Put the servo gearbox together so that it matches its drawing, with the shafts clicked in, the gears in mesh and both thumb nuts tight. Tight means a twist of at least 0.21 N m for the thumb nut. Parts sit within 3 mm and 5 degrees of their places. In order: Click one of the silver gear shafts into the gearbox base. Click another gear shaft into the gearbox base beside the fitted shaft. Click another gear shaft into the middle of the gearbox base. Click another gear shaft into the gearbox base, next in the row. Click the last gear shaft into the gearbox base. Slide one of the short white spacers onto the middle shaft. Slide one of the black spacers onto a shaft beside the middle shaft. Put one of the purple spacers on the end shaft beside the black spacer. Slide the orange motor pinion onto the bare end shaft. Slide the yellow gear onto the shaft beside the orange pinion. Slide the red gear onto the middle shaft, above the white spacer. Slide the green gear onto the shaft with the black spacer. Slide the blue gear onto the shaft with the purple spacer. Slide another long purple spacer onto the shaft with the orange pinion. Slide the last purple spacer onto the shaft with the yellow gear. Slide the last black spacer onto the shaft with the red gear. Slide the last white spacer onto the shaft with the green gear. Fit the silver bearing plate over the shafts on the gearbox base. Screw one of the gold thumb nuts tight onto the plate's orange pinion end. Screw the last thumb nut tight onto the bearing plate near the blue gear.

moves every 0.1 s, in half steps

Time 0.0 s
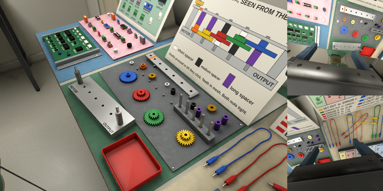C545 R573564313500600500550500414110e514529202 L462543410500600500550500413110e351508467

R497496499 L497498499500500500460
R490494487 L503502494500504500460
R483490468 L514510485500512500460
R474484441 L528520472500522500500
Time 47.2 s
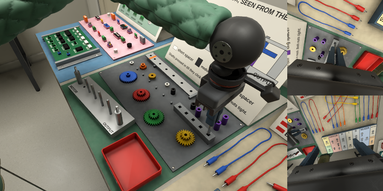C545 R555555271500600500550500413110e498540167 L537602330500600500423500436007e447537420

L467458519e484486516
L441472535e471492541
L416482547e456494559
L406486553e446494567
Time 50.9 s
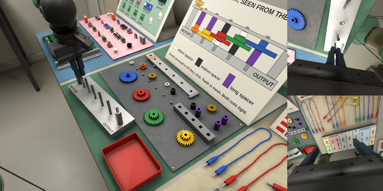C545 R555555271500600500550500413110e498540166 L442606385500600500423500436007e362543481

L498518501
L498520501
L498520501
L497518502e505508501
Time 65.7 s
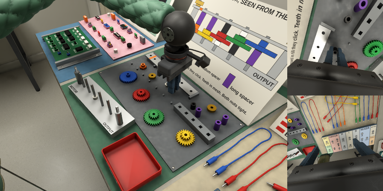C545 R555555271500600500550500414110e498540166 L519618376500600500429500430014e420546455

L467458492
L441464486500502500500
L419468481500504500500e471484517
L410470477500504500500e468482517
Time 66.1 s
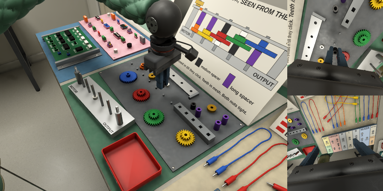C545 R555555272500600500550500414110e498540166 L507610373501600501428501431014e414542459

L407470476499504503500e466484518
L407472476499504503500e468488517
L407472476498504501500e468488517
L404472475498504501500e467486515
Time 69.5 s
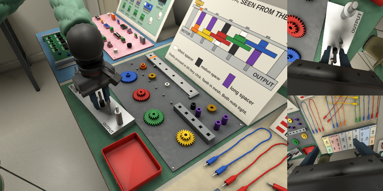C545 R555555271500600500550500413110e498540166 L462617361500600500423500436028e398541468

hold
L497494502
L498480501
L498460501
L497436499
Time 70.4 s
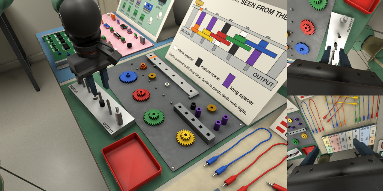C545 R555554271500600500550500413110e498540166 L464601360500600501424501434028e397533466

L580494478500480500500e566500463
L591504474500480500500e574502456
L594506474500478500500e574504452
L594508474499476498500e573508450
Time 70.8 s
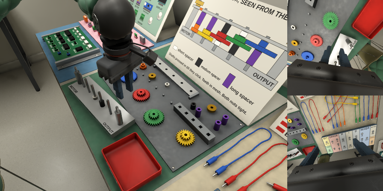C545 R555555271500600500550500413110e498540167 L484601355499600501436500423028e410531457

L598510472499474498500e575510446
L596512473499474498500e574512445
L597514475501476497500e573516443
L599514474501476497500e573518438
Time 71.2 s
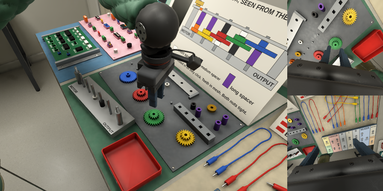C545 R555555271500600500550500414110e498540166 L506604349499600500452500412028e425532445

L599512474499476498500e571520435
L597512475499476498500
L599512474501476497500
L594512474501476497500
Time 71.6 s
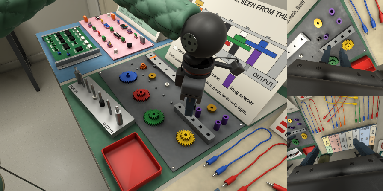C545 R555555271500600500550500413110e498540167 L526607344499600500466499406028e439536431

L590512475501478497500e563526426
L570510482501482497500e550520435
L547504489501488497500
L521500497
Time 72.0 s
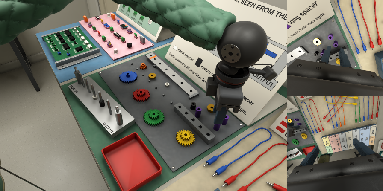C545 R555555271500600500550500414110e498540167 L545610339499600500482500402028e448539420

L503496501
L497496502500500500500
hold
hold
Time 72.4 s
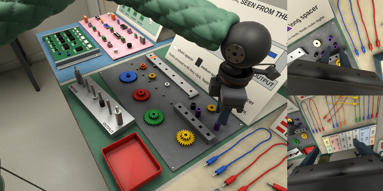C545 R555555271500600500550500414110e498540167 L545610339499600500482500402028e448539419

hold
hold
hold
L498514501
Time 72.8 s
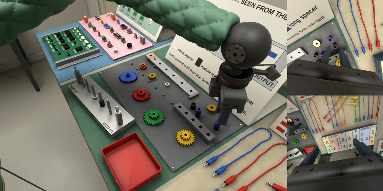C545 R555555271500600500550500413110e498540167 L545610339500600500482500402028e448539419

L498534501
L498542501
L498534501
L496516500e511516491
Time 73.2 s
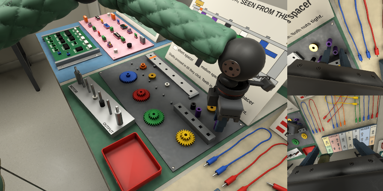C545 R555555271500600500550500413110e498540167 L546619339499600500482500402028e450544420

hold
hold
L497498499500500500472
L498498501
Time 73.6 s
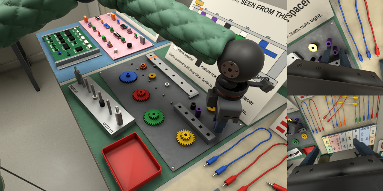C545 R555555271500600500550500413110e498540166 L545619339499600501482500402028e450543420

hold
hold
hold
hold
L497478499
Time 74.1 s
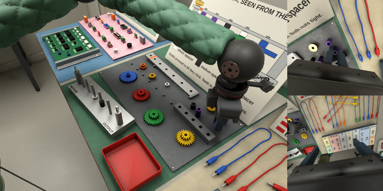C545 R555555271500600500550500413110e498540167 L545619339499600501482500402015e450543420

L496462500
L489454502499502498500
L480454505499504498500e494486501
L465462507500508500500e489486509
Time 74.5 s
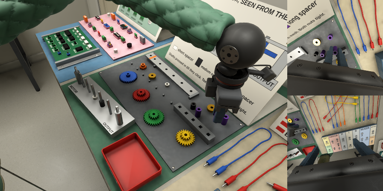C545 R555555271500600500550500414110e498540167 L543610339500600500480500402015e447539421

L448472510500514500500e483492522
L425478514500520500500e472496540
L408478517500522500500e462494550
L399478518499524503500e458492551
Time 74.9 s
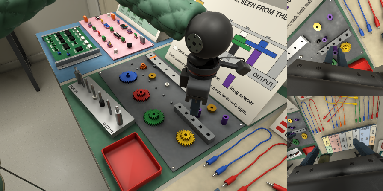C545 R555555272500600500550500413110e498540167 L526605342501600500465501406015e439534431

L399478518499526503500e459494548
L402478519501526502500e457496549
L399480518501526502500e456498547
L397480519499526503500e453498546
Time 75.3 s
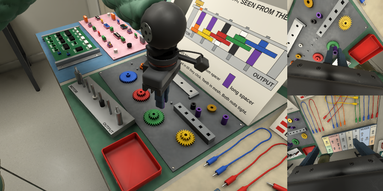C545 R555555271500600500550500413110e498540166 L504601346500600500447501415015e427531443

L400478520498526501500
L401478517500526500500
L399480518501526502500
L404480518501524502500e452502537
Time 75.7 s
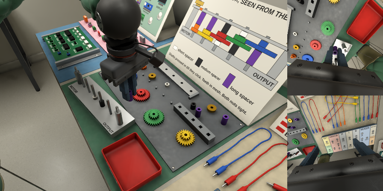C545 R555555271500600500550500413110e498540166 L483597350501600500432501427015e414530453

L407480516499524503500e450496534
L428484512499518503500e464502526
L450488509501512502500
L475494505
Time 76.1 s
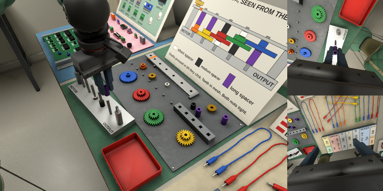C545 R555555271500600500550500413110e498540166 L469594352500600501423500436015e404529459

L491496501500502500500
hold
hold
hold
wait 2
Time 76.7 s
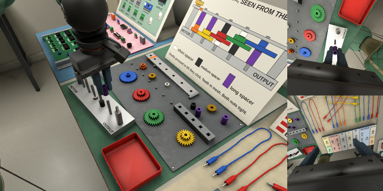C545 R555555271500600500550500414110e498540167 L469594352500600500423500436015e404529460

L498514501
L498528501
L497528502
L497522502
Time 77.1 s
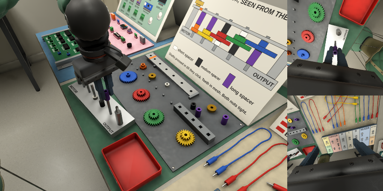C545 R555555271500600500550500413110e498540167 L469600353500600500423500436015e405532460

L496528500
L496540500e516522500
L497552502e518526499
L497550502e517530501
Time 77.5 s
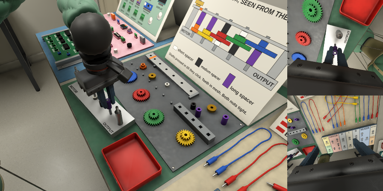C545 R555555271500600500550500413110e498540167 L469608352500600500423500436015e407535461

L497542502e516528500
L496528500
L497514502
hold
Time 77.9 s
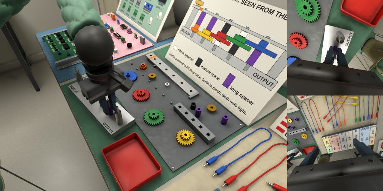C545 R555555271500600500550500413110e498540167 L469615352500600500423500436015e409539461

hold
hold
L498498501
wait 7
L498498501500500500513
hold
hold
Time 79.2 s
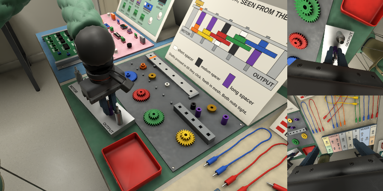C545 R555555271500600500550500413110e498540167 L469615352500600500423500436023e409539461

hold
L496492500
L496476500
L496454500
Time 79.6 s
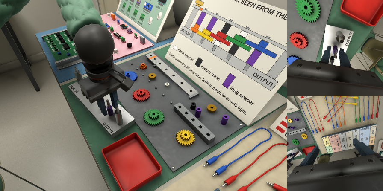C545 R555555271500600500550500413110e498540167 L469613352500600500423500436028e408538461

L496432500
L499424503e486470496
L505444516e485482502
L510468533e480500514
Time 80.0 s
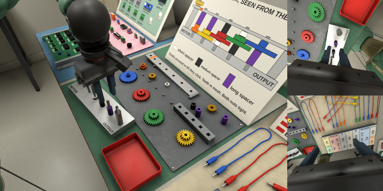C545 R555555271500600500550500413110e498540167 L469599354500600501423500436028e404532461

L521496562e475520524
L531516584e472534531
L535522595e469542534
L537522599e468540533
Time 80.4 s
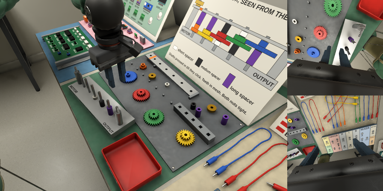C545 R555555272500600500550500413110e498540167 L475601368499600500423500436028e396537468

L536522597e471534526
L536522597
L539522600
L537522601
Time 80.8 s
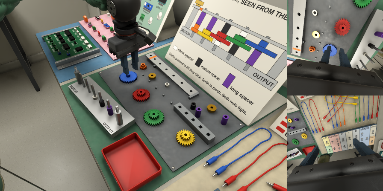C545 R555555271500600500550500413110e498540166 L484606389499600500423500436028e389544474

L536524600e483526515
L533520587
L527514570
L517508548
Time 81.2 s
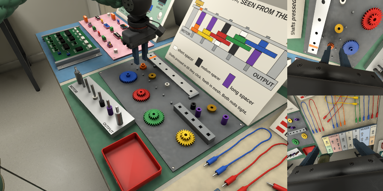C545 R555555271500600500550500413110e498540166 L493612411499600500423500436028e385549477

L506502522
hold
hold
hold
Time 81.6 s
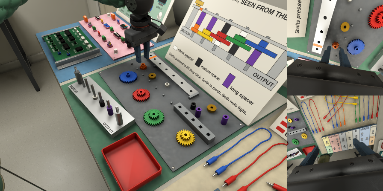C545 R555555271500600500550500414110e498540166 L494612414500600500423500436028e384550477

hold
hold
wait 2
L497512499
L497528499
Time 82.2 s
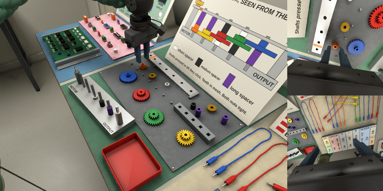C545 R555555271500600500550500413110e498540166 L494614414500600500423500436028e384551477

L498532501
L498526501
L497514499e511508498
Le510500497
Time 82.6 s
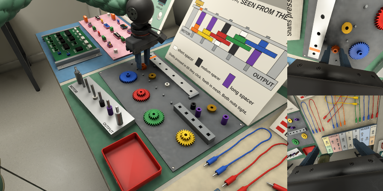C545 R555555272500600500550500414110e498540166 L494620414500600500423500436028e385553478

hold
L497498502500500500472
hold
hold
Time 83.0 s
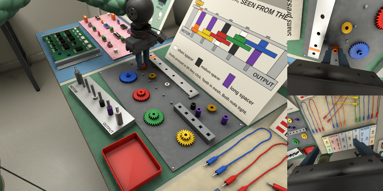C545 R555555271500600500550500413110e498540166 L494620414500600501423500436015e385553478

hold
hold
hold
L497480499
L495462499
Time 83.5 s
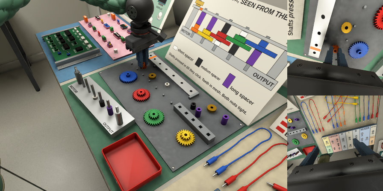C545 R555555271500600500550500413110e498540166 L494617414500600501423500436015e385552477

L485454495
L470458485
L449460472e480480502
L431468462
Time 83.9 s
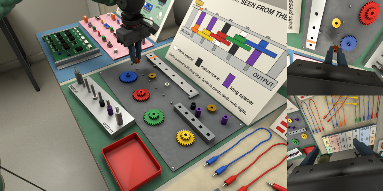C545 R555555271500600500550500414110e498540166 L485609409500600501423501436015e380548478

L421470456
L418472456e469488507
L415470455e470484504
L417468454e473488505
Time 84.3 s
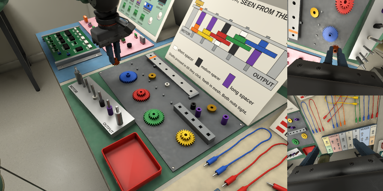C545 R555555271500600500550500413110e498540166 L468603399500600501423501436015e372544480

L418470456e474490504
L418472456e474488504
L418470456e475484501
L422472458e478488502
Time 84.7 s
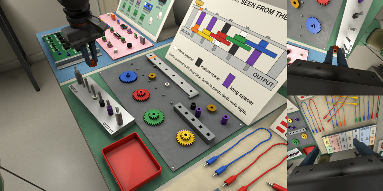C545 R555555271500600500550500413110e498540166 L451597389500600501423501436015e364540480

L437480465e487492501
L455490475e494498501
L473504486e499504503
L487516494e503510505
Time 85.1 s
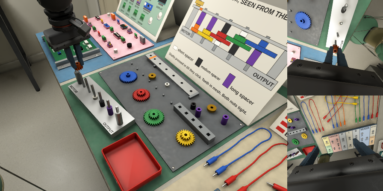C545 R555555271500600500550500413110e498540166 L442596385500600501423500436014e361539480

L495512499
hold
hold
hold
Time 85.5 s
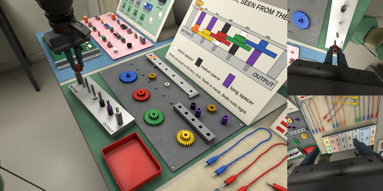C545 R555555271500600500550500414110e498540166 L442597385500600500423500436014e361540481

hold
hold
L498508501
L497516502
L497518502
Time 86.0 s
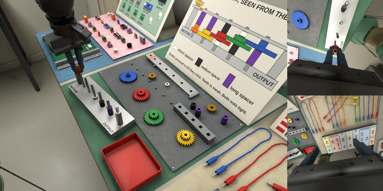C545 R555555271500600500550500413110e498540166 L442599385500600500423500436014e361541481

L496520500
L497530499
L498544501
L498548501e512522505
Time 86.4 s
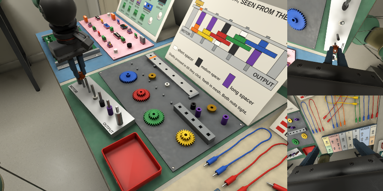C545 R555555271500600500550500413110e498540166 L442605385500600501423500436014e363544482

L496546500e511520503
L496534500
L498524501
hold
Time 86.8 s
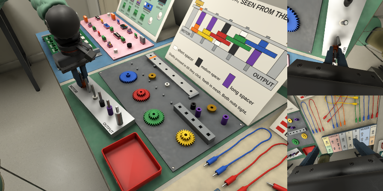C545 R555555271500600500550500413110e498540166 L442615385500600500423500436014e364548482

L497502499
hold
hold
L497498502500500500514
hold
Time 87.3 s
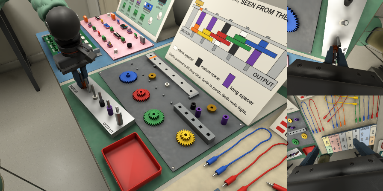C545 R555555271500600500550500413110e498540166 L442615385500600501423500436014e364548482

hold
hold
hold
hold
L497486499
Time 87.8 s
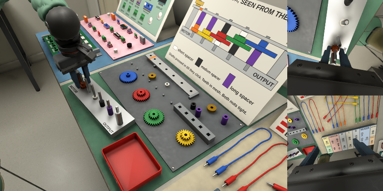C545 R555555271500600500550500413110e498540166 L442615385500600501423500436028e364548482

L497468499
L498444501
L498424501e491468493
L504426495e501462490
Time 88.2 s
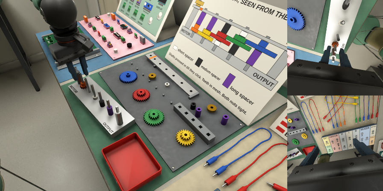C545 R555555271500600500550500413110e498540166 L442604385500600501423500436028e362543481

L515448486
L536474474500500500512
L563492461
L576504448e604486464
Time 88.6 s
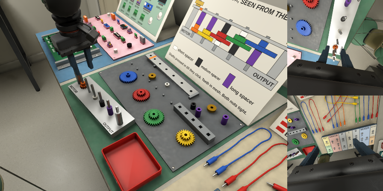C545 R555555271500600500550500413110e498540166 L450598379500600501423500436040e372537477

L582506442e607486460
L580504443e604492455
L582504442e604496452
L580506443e599502451
